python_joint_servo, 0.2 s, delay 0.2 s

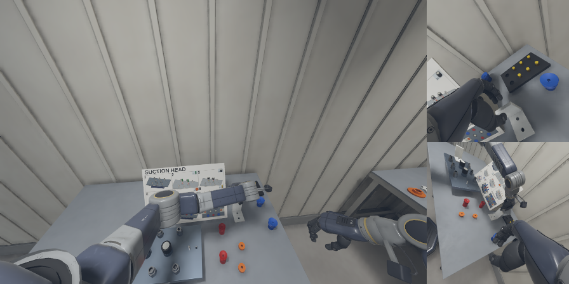R joints 77 53 -70 104 81 -88 -43, 420 -267 242, 0 0 -100, 50 87 0, 23, tips 15 28 125, 23 66 126, 6 65 125, -10 40 66, -22 39 60. L joints 1 60 -80 57 22 -76 86, 608 11 111, 0 0 -100, -92 -40 0, 28, tips 15 -25 124, 24 -68 125, 6 -68 125, -10 -40 66, -22 -39 59. Torso joints 733. Base. Camera 121 20 766, 82 21 -54, 25 -97 0
right.servo_j([1.352, 0.916, -1.218, 1.816, 1.420, -1.531, -0.747])
right.gripper.move(0.023)
right.move_thumb(0.015, 0.028, 0.125)
right.move_index(0.023, 0.066, 0.126)
right.move_middle(0.006, 0.065, 0.125)
right.move_ring(-0.010, 0.040, 0.066)
right.move_little(-0.022, 0.039, 0.060)
left.servo_j([0.025, 1.051, -1.390, 0.996, 0.387, -1.335, 1.501])
left.gripper.move(0.028)
left.move_thumb(0.015, -0.025, 0.124)
left.move_index(0.024, -0.068, 0.125)
left.move_middle(0.006, -0.068, 0.125)
left.move_ring(-0.010, -0.040, 0.066)
left.move_little(-0.022, -0.039, 0.059)
torso.move(0.733)
base.move(0.000, 0.000, 0.000)

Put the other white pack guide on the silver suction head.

right.servo_j([1.352, 0.915, -1.219, 1.817, 1.419, -1.531, -0.747])
right.move_little(-0.021, 0.039, 0.060)
left.servo_j([0.024, 1.047, -1.390, 0.982, 0.384, -1.322, 1.498])
left.gripper.move(0.023)
left.move_thumb(0.015, -0.030, 0.124)
left.move_index(0.024, -0.066, 0.125)
left.move_middle(0.006, -0.065, 0.125)
left.move_little(-0.021, -0.039, 0.059)
